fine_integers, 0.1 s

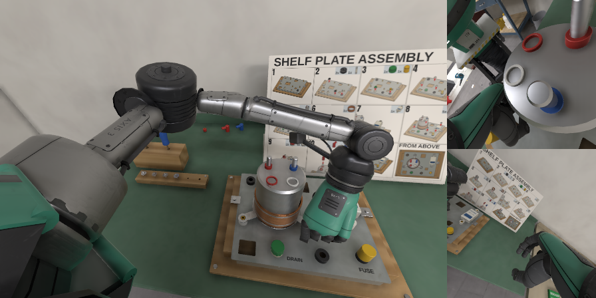R 431 -333 332, 0 0 -100, 94 34 0, 31, tips 15 24 124, 24 70 126, 6 70 125, -10 40 66, -22 39 59. L 406 32 73, 25 -2 -97, 96 -9 25, 4, tips 18 -32 107, 18 -59 108, 6 -43 67, -10 -41 61, -21 -40 55. Base. Head 34 33. Camera 136 50 489, 61 47 -64, 56 -83 -8
43087,-33286,33152,18065,25691,-46,3106,1525,2373,12444,2400,6974,12578,611,6983,12496,-995,4007,6614,-2162,3942,5944,40605,3228,7301,21779,19834,2531,362,1761,-3245,10672,1813,-5868,10849,649,-4346,6716,-950,-4074,6050,-2120,-4047,5468,0,0,0,6004,5790

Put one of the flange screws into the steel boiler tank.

43058,-33278,33171,18064,25688,-43,3111,1496,2344,12447,2400,7029,12576,609,6989,12493,-997,4012,6598,-2149,3911,5937,40667,3192,7227,22461,20466,1370,8,1779,-3520,10512,1866,-5413,10584,645,-4348,6708,-958,-4090,6038,-2041,-4016,5505,-7,-17,-2,6002,5790
